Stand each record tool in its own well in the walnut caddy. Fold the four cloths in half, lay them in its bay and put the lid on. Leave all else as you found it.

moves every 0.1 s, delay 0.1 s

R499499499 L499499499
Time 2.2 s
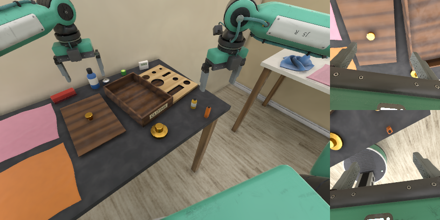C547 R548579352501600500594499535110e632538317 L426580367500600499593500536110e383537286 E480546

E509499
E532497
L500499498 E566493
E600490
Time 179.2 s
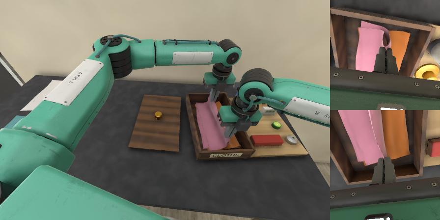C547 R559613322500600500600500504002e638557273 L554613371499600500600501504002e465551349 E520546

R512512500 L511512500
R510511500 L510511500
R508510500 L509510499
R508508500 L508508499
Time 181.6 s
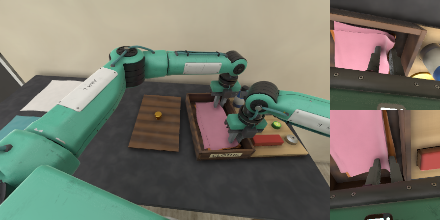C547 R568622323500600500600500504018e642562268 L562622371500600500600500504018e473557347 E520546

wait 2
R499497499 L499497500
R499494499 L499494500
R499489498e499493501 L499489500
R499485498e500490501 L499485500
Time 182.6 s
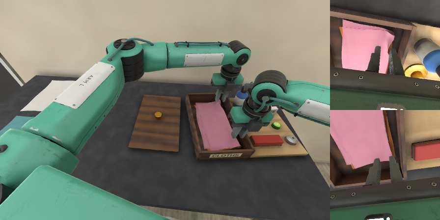C547 R568612323499600500600501504018e642556268 L562612372500600500600500504018e473552347 E520546

R487472496500501499500 L489471497
R476479494500501500505 L479479495500501500506
R464488492499502500500 L468488493500502500500
R458495490499503500504 L462496491500503500505e464496507
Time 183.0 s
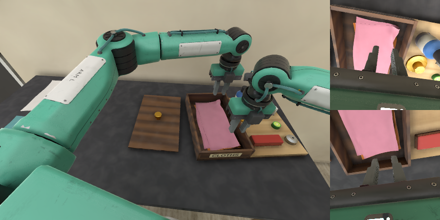C547 R561602321500600501600500503026e640551270 L557602370500600500600500503026e468547348 E520546

R454499489500503500500 L459499490500503500500e461497506
R454499489500503500505 L459499490500503500504e460497504
R453499489500503500500 L459499489500504501500
R454500489500503500505 L460499489499504501505
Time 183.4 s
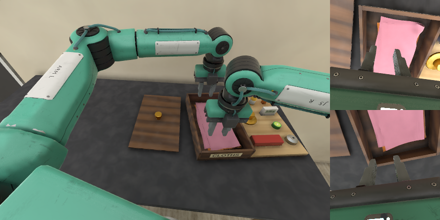C547 R545601317500600500600500499035e630549281 L542601367500600501600500499035e451545350 E520546

R454500489500503500500 L460499489499503500500
R455499489500503500504 L460499490500503500505
R457499489500503501500 L461499490500503500500
R459499489500503501504 L463499490500503500503
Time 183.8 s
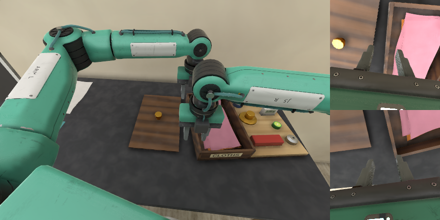C547 R526601313501600500600499494044e616548292 L526601362500600501600500494045e434545350 E520546

R463500490500503501500 L467499491499502501500
R466499492500502500500 L470499491499502501503e473499494
R470499493500502500500 L474499492500502501500
R474499493500502500504 L477499493500502500500
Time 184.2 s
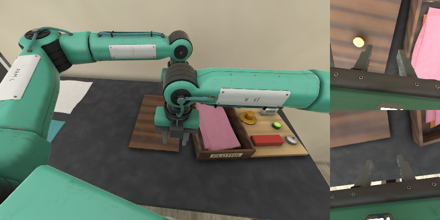C547 R509601310500600500600500490048e602548300 L510602358500600500599500490051e420546347 E520546

R478500493 L481499494
R481499494500501501500 L483499495500501500503
R485499495500501501500 L486499495500501501500
R488499496500501500500 L490499496500501501500
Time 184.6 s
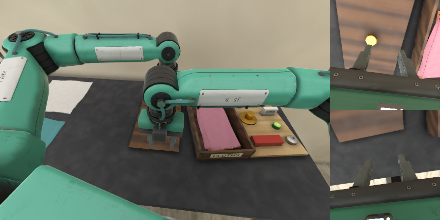C547 R500601307500600500599500488052e593547303 L502602356500600500599500488054e412546345 E520546

R492500497 L494499497
R495499498 L496499498500501500500
L498499498
hold
